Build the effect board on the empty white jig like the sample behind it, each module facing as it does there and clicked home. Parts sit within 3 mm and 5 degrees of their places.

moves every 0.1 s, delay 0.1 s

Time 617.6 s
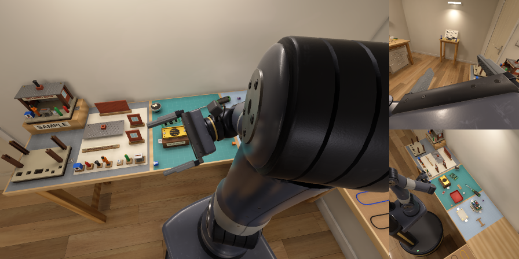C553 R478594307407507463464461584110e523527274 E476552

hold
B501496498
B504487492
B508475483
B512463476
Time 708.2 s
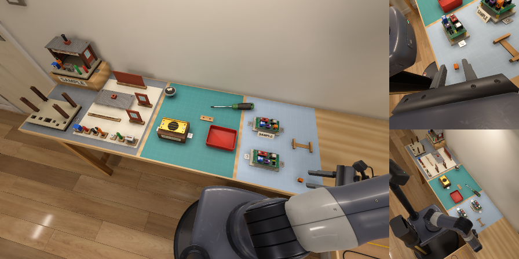C560 R603669295431564533543500590040e610553269 E514560

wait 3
R497506502500500500496
R494511503500500500490
R494513503
R495512502500501500494
R497510501
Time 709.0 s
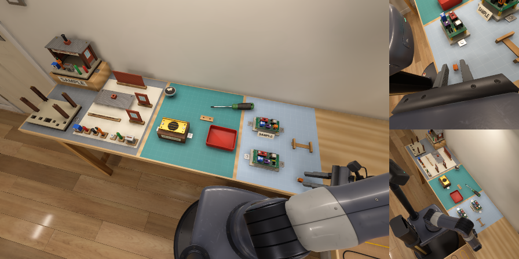C560 R601672296431564533542500591030e612556270 E514560

R499507501
R500504500
hold
hold
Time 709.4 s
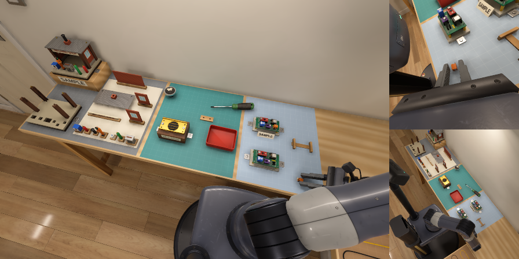C560 R601676297431564533543500590024e614558271 E514560

R500500500
hold
hold
R499499500500500500476
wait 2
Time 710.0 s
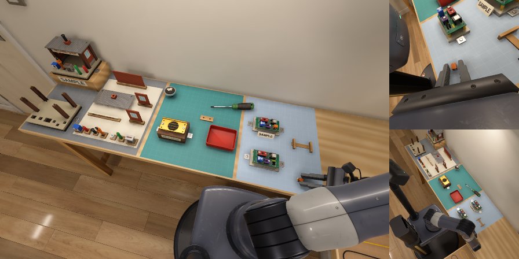C560 R601676297431564533543500590019e614558271 E514560

hold
hold
hold
R500491500500500498500
R500481500500501495500
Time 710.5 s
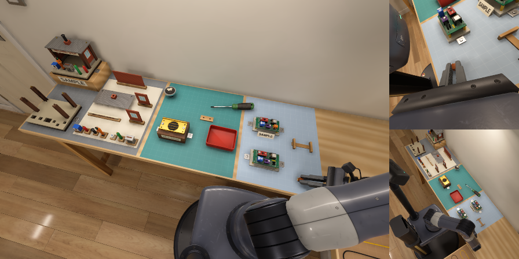C560 R601676297431564533543500590011e614558271 E514560

R501473501498505495500
R502471501495511497500
R503477501492518500500
R504485502490523504500
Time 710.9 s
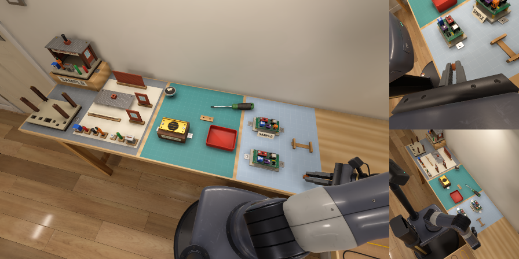C560 R602666297438570536551500586011e604547268 E514560

R504491503489525506500
R505494502488525508500
R504496502489524509500
R504497502489525509500
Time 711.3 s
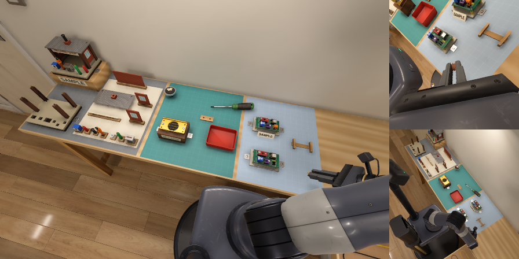C560 R603661298447572545577518561011e598542265 E514560

R503498502489525509500
R504498501490524510500
R504498501491524511500
R504499501491525511500
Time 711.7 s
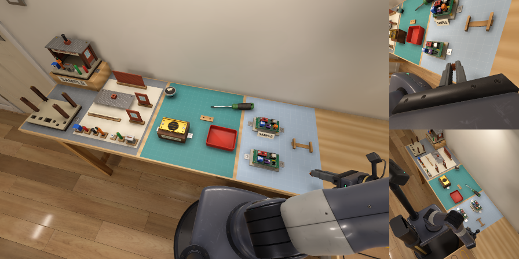C560 R605660299454573550589535530011e596540263 E514560

R504499502491524511500
R504499502491524512500
R504500502492524513500
R503500501492524513500
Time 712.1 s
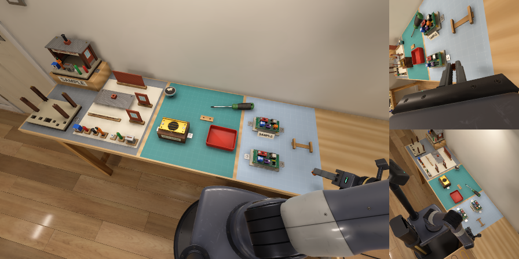C560 R607660299462573556583554486011e595539262 E514560

R503500501492524513500
R504499502493524513500
R504499501493524513500
R504500501493524514500
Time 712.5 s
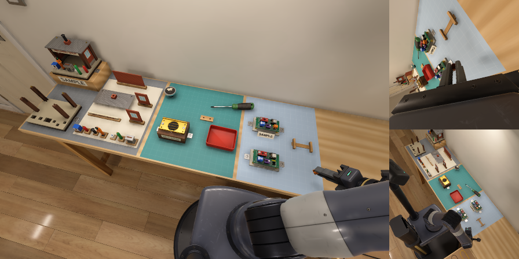C560 R609660300469573561560564453011e594539261 E514560

R504500501494524514500
R504500501494524514500
R503500501495524514500
R503500501495524515500
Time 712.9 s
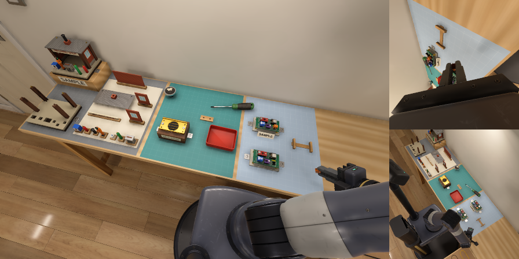C560 R611660301475574563529567432011e592538260 E514560

R504500501495523515500
R504500501495523515500
R504501501496523515500
R503501501496523515500
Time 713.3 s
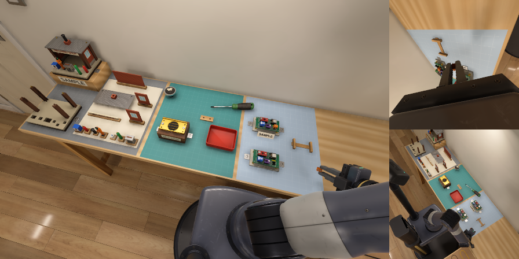C560 R612660301483574565482562424011e592537260 E514560

R503502501496524515500
R504502501497524515500
R504502501497524516500
R504503500497523516500
